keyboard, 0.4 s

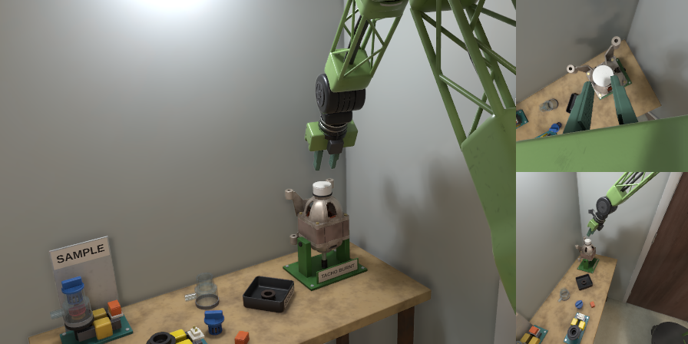R 136 434 1280, -11 86 49, 98 0 21, 29. Camera 1513, -2 32 95, 100 7 0

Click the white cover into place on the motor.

> d4 r16 s15 z21
